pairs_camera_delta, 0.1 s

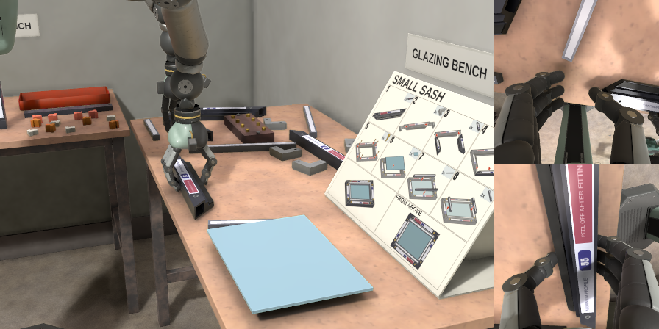R -138 36 1396, -1 94 34, -96 9 -27, 49, tips 0 -36 145, 23 31 147, 0 31 147, -23 31 147. L -184 -99 1585, 1 94 35, 40 32 -86, 35, tips 0 27 145, 23 -26 146, 0 -26 146, -23 -26 146. Base. Camera 548, -1 -94 -35

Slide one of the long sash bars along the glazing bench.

R: position x=+14 y=-16 z=+22 rotation rx=+0.4 ry=-8.9 rz=-3.3 grip=-14 thumb thumb_x=+0 thumb_y=+27 thumb_z=-8 index index_x=+0 index_y=-15 index_z=-3 middle middle_x=+0 middle_y=-15 middle_z=-3 ring ring_x=+0 ring_y=-15 ring_z=-3 | L: position x=+9 y=-5 z=+14 rotation rx=+0.0 ry=+0.2 rz=-0.4 grip=-1 thumb thumb_x=+0 thumb_y=+0 thumb_z=+0 index index_x=+0 index_y=+0 index_z=+0 middle middle_x=+0 middle_y=+0 middle_z=+0 ring ring_x=+0 ring_y=+0 ring_z=+0
